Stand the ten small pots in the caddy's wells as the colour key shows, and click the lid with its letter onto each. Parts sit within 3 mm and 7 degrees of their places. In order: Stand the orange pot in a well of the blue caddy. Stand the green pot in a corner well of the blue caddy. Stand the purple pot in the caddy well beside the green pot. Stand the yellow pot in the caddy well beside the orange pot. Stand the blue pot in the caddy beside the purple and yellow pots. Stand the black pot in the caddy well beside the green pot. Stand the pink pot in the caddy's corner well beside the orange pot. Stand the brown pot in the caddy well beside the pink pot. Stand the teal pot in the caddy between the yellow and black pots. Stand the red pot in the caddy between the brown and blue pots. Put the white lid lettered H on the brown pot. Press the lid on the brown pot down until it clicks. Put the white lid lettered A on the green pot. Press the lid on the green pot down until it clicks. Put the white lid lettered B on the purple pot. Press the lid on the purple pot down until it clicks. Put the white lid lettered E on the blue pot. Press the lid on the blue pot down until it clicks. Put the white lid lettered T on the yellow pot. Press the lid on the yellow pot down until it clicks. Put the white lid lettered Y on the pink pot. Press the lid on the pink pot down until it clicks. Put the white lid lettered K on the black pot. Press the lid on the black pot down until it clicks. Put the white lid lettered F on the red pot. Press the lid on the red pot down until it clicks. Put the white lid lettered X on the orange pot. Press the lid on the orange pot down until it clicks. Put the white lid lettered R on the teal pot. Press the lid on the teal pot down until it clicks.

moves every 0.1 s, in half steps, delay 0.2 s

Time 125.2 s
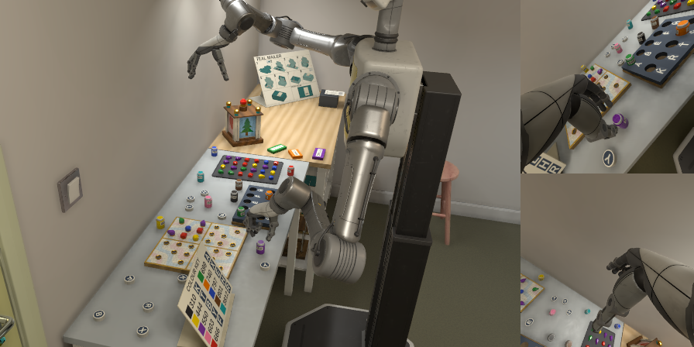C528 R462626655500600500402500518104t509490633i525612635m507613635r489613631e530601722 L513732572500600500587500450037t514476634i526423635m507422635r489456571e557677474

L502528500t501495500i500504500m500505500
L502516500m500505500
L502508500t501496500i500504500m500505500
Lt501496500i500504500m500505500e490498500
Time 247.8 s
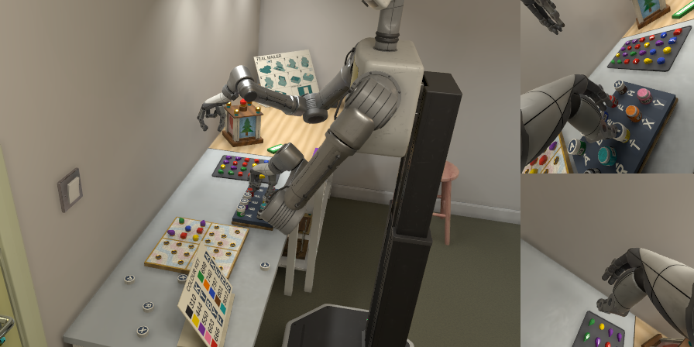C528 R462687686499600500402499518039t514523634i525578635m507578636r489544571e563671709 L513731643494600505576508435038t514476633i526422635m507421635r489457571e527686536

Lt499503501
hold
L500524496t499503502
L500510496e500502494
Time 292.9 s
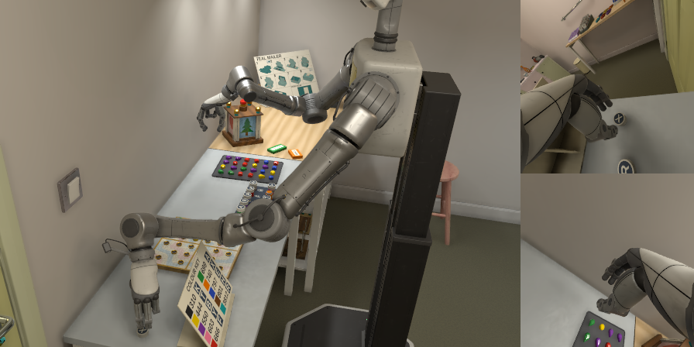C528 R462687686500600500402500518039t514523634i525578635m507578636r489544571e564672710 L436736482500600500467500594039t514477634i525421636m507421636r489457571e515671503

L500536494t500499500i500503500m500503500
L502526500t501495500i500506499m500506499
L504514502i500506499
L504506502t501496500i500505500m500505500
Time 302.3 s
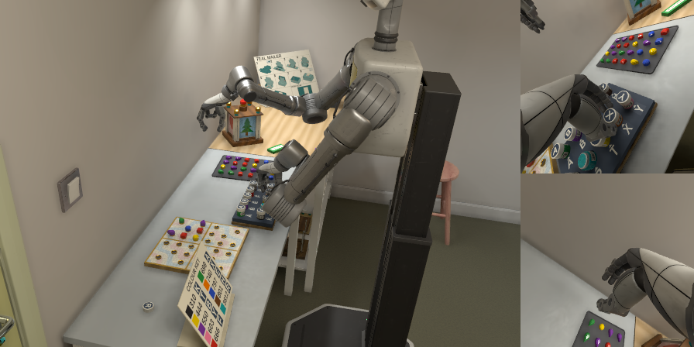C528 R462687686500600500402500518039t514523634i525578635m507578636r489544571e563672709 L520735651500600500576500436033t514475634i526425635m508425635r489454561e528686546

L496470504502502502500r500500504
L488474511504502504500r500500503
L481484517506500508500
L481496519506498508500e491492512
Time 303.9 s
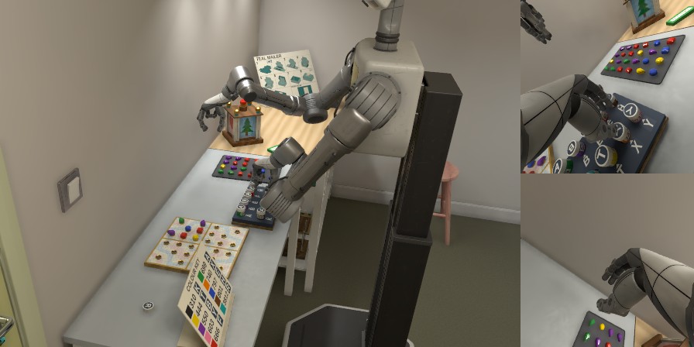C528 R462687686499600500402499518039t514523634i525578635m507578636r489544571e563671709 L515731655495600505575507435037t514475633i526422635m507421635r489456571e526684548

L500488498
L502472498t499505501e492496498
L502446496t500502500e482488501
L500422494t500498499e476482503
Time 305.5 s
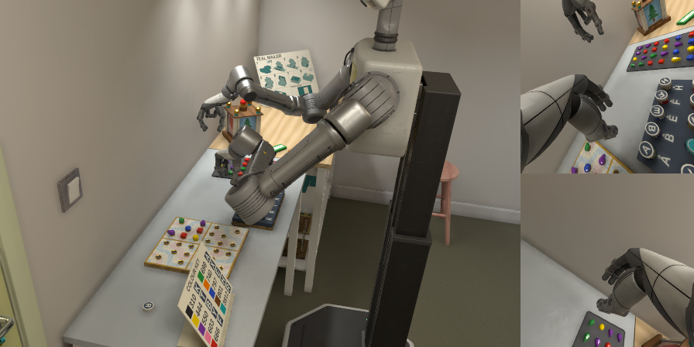C528 R462687686499600500402499518039t514523634i525578635m507578636r489544571e564672710 L480710626496600505560507420039t514477634i526422635m507421635r489456571e503663515

L430504417500514498500
L434502415500516498500
L438502411498516500500e482424449
L442502408498514500500
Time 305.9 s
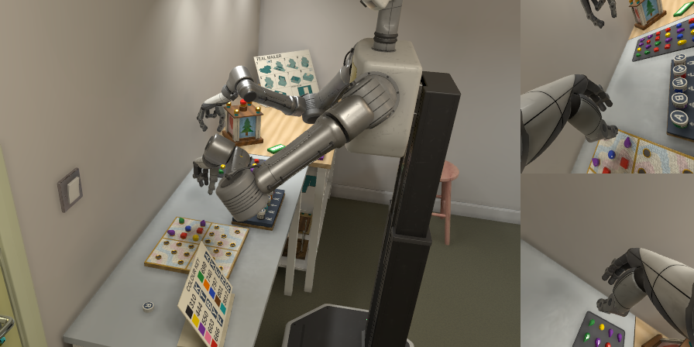C528 R462687686499600500402499518039t514523634i525578635m507578636r489544571e563672710 L465711612496600504552506414039t514477634i526422635m507421635r489456571e499651500

L446504406498514498500
L452504406498516498500
L458502402498516500500
L463502398498514500500
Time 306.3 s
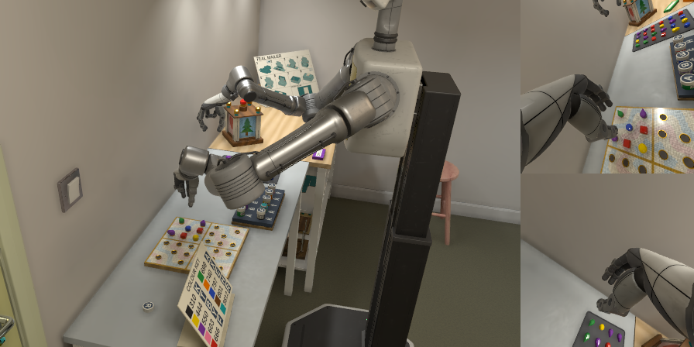C528 R462687686499600500402499518039t514523634i525578635m507578636r489544571e564672710 L450712590498600504540504408039t514477634i526422635m507421635r489456571e496635489

L469502395498514498500
L473502395498516498500
L481502397498516498500
L489502396498516498500
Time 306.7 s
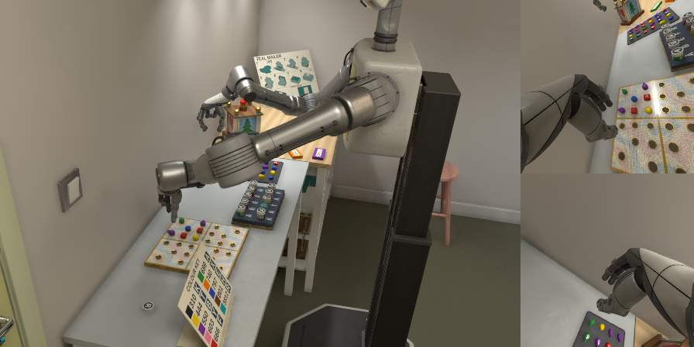C528 R462687686499600500402499518039t514523634i525578635m507578636r489544571e564672710 L441713568498600503529504404039t514477634i526422635m507421635r489456571e495618483

L493504394498516498500
L493504394498516498500
L491506394496516498500e517518485
L491508394496516498500e510516494
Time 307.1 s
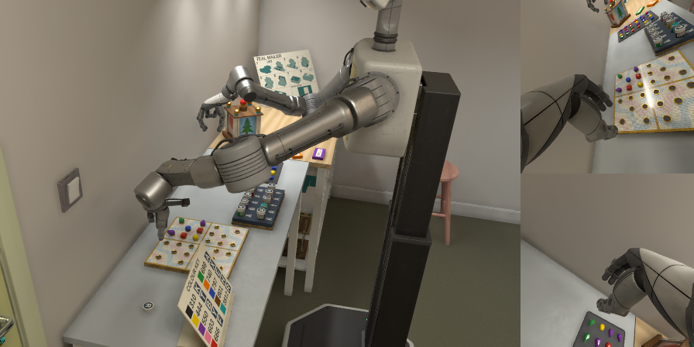C528 R462687686499600500402499518039t514523634i525578635m507578636r489544571e564672710 L437714545499600503518503402039t514477634i526422635m507421635r489456571e501619475

L491518396498516498500e502526504
L492530400498514498500
L492548410498512498500
L495562424498508500500
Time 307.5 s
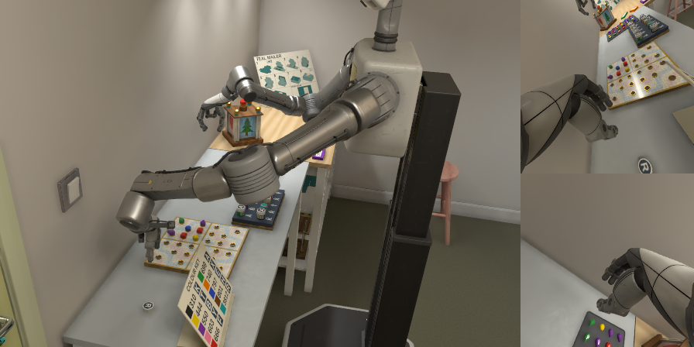C528 R462687686499600500402499518039t514523634i525578635m507578636r489544571e564672710 L434716522500600502506502400039t514477634i526422635m507421635r489456571e505623472

L498568444498504500500
L498564466496502500500
L501546484496502500500
L504528494
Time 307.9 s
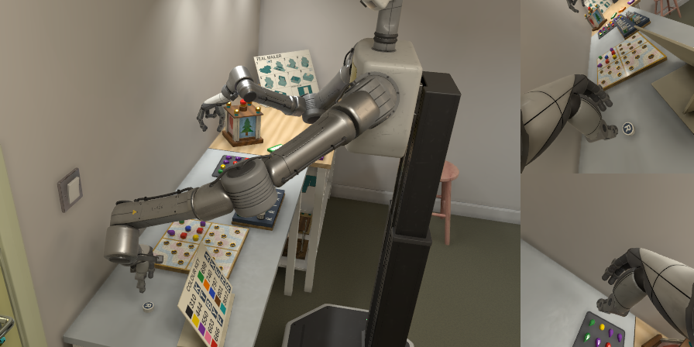C528 R462687686499600500402499518039t514523634i525578635m507578636r489544571e564672710 L433728505500600502500502400039t514477634i526422635m507421635r489456571e503634478

L502512498
L502504500
hold
L504498502
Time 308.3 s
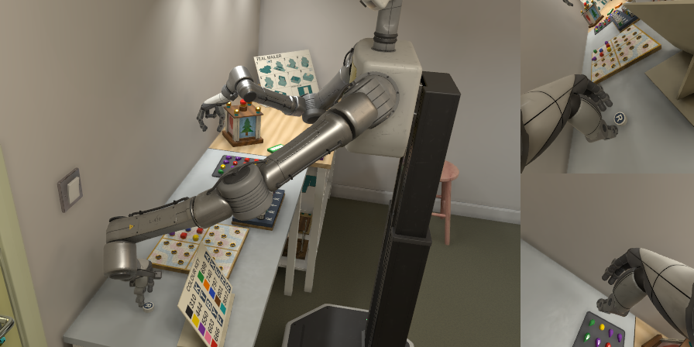C528 R462687686500600500402499518039t514523634i525578635m507578636r489544571e564672710 L432736502500600501499501400039t514477634i526422635m507421635r489456571e501640485

hold
hold
hold
hold
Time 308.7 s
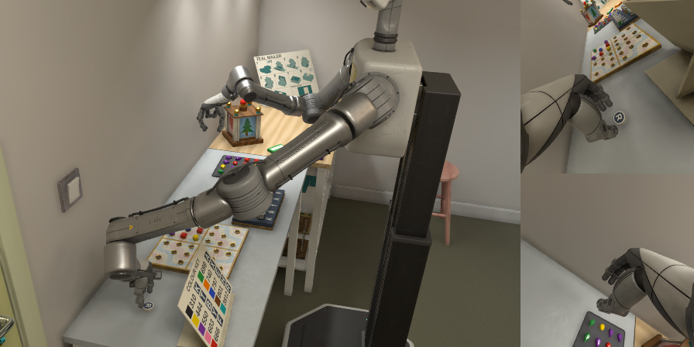C528 R462687686500600500402500518039t514523634i525578635m507578636r489544571e564672710 L432736502500600500499500400039t514477634i526422635m507421635r489456571e501640485

hold
L506496506
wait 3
L508512506
L513528511e495516524
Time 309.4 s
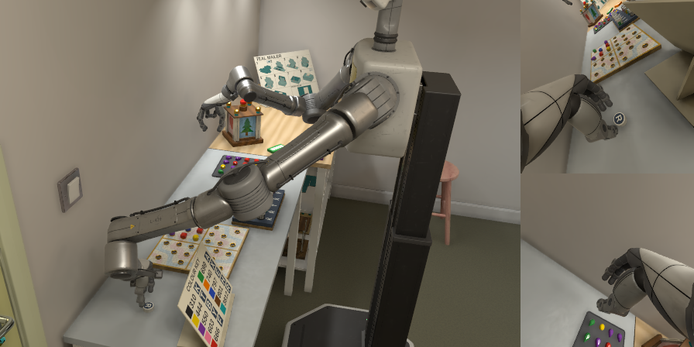C528 R462687686500600500402499518039t514523634i525578635m507578636r489544571e564672710 L433736503500600500499500400039t514477634i526422635m507421635r489456571e502640484

L513536511e490524536
L506534508t500498500m500502500e488528551
L506526504t501495500i500504500m500505500e486526549
L504516502t501495500m500505500e490516540
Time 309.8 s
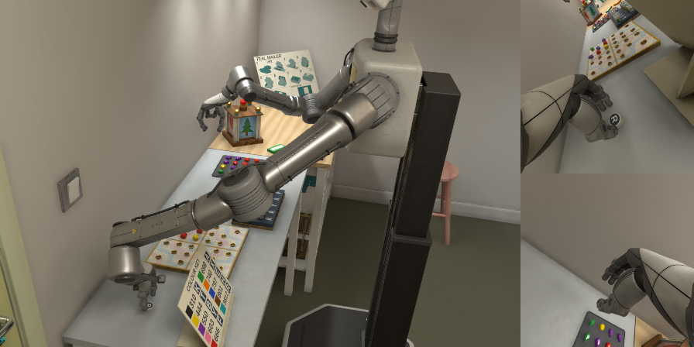C528 R462687686500600500402499518039t514523634i525578635m507578636r489544571e564672710 L434742504500600500499500400039t514477634i526422635m507421635r489456571e501643487

L504504502t501495500i500504500m500505500e491508524
Lt501496500i500504500m500505500e495504516
Lt501495500m500505500
Lt501495500i500504501m500505500
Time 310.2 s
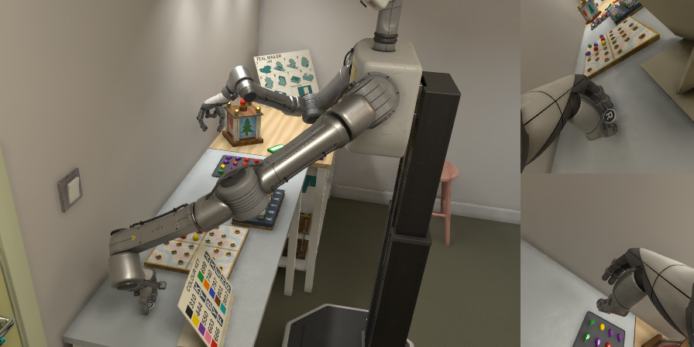C528 R462687686499600500402499518039t514523634i525578635m507578636r489544571e563672710 L434746504500600500500500400030t515473634i526426635m507427635r489456571e500646493

Lt500499500i500504501m500501500
Li500505500
Lt501494499i500502499m500503499
Lt502486497i499504498m500506498r500500498
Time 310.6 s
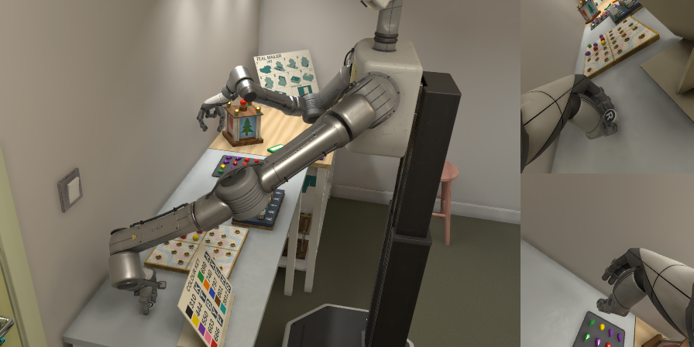C528 R462687686499600500402499518039t514523634i525578635m507578636r489544571e564672709 L434746504500600500500500400026t515472635i526430636m507431636r489456571e499646494

L506498502t502480495i499507498m500508497r500500497
L504484502t502479494i499508498m500508497r500500497
L504462502t502480495r500500497
L506432500t501484496r500500497
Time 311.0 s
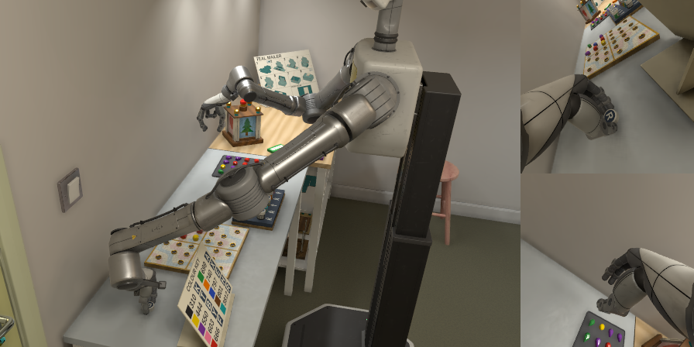C528 R462687686500600500402500518039t514523634i525578635m507578636r489544571e563672710 L434746504500600500499500400023t515471634i526431635m507432635r489456569e499646493

L506410500t501486497i498508498m500507497r500500497e519434429
L506394502502496502500t501485496m499508497r500499497e515424433
L504388502502494500500t502482495i498509497r500499497
L502386502502492500500t502481495m500509497r500499497
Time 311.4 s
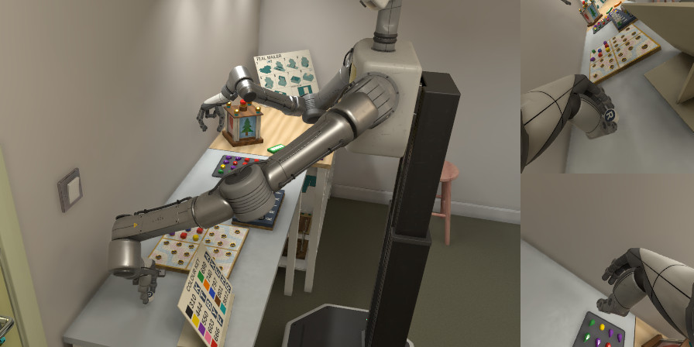C528 R462687686500600500402500518039t514523634i525578635m507578636r489544571e564672710 L434734504500600500499500400023t515470634i526431636m507432636r489456565e503636479

L502386504502492500500t502482495
L502386510500488500500t502482494r500499498e516428465
L505390520500486498500t501482494e515428473
L508402546502486498500t501482495m499509496r500499499e509438484
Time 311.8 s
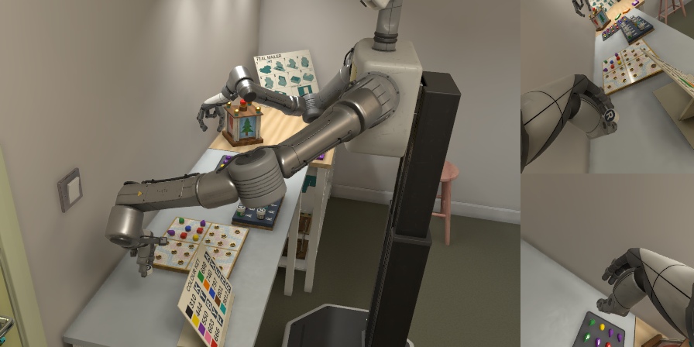C528 R462687686500600500402500518039t514523634i525578635m507578636r489544571e564671709 L435710504499600500505500400023t515470634i526431635m507432636r489455562e509619466

L509420570502486500500t501482495e502452494
L510444592500486500500t501482495e490466506
L513466604500486500500t501482495e483480515
L515480609502486500500t501482495e475488523
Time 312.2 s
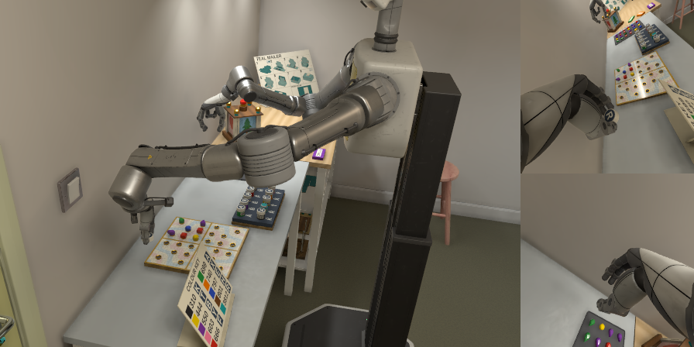C528 R462687686500600500402500518039t514523634i525578635m507578636r489544571e563672710 L435690513500600500516500401022t515470634i526431635m506432635r489454560e512605461

L515486611502486500500t501482495
L517488611502486500500t501482495
L517488611500486500500t501482495
L521488611500486502500t501482495
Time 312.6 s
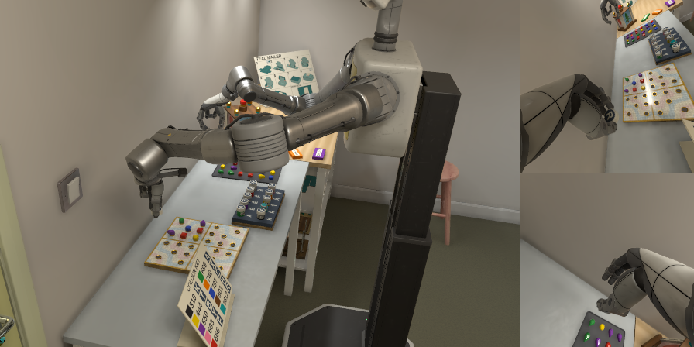C528 R462687686500600500402500518039t514523634i525578635m507578636r489544571e564672709 L438685536500600500526500403022t515470634i526431635m506432635r489454560e508600465

L527490609502486502500t501482495e466500538
Re496500498 L537490606502486500500t501482495e468512537
L543488602500486500500t501482495
L550488598500484500500t501482495
